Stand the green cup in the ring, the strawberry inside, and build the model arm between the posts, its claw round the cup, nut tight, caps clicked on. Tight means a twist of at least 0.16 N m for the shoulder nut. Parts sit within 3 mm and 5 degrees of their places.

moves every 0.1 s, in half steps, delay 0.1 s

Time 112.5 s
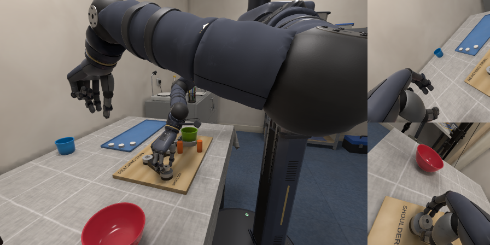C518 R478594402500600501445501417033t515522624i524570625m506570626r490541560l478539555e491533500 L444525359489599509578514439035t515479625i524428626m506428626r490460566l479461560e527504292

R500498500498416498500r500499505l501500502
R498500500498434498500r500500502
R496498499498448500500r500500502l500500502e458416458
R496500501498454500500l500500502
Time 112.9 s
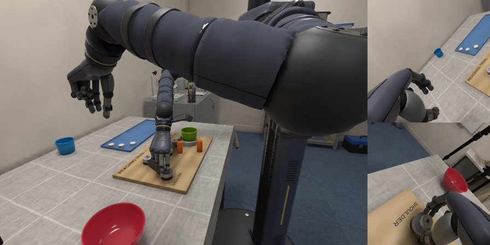C518 R478594402500600501498501400032t515523624i524570625m506570626r490540565l479539557e479512498 L444526359489599509578514439035t515479625i524428626m506428626r490460566l479461560e527503292

R494498501500454500500e491486477
R497500497500450500500e513544499
R502500498500436498500l500500501e527578498
R502498500500426500500e527576479
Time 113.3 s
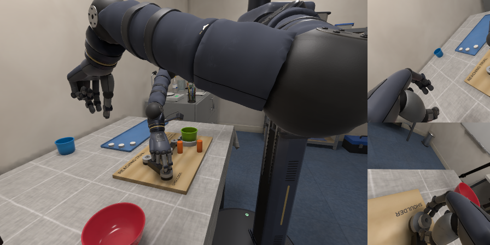C518 R477594402499600501534501406032t515523624i524570625m506570626r490540566l479539559e476509493 L444526359489599509578514438035t515479625i524428626m506428626r490460566l479461560e527504292

R500500500500416500500
R500502500500402500500
R498500498500396500500
R500500498500410500500e496490409
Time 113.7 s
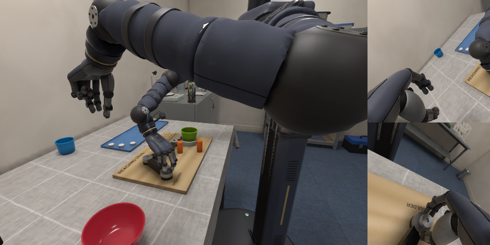C518 R477594402500600500585500448032t515523624i524570625m506570626r490540566l478539560e479519484 L444526359489599509578514438035t515479625i524428626m506428626r490460566l479461560e527503292

R500498500502438500500
R500498502502470500500
hold
R498502502500498502500
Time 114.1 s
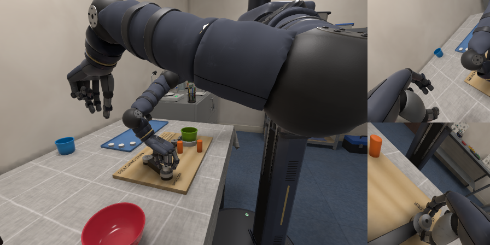C518 R477594402501600500599499483032t515523624i524570625m506570626r490540566l478539560e479518470 L444525359489599509578514439035t515479625i524428626m506428626r490460566l479461560e527504292

R498502500
hold
hold
Rt500502500i500498500m500497499
Rt500504500i500496500m500494499
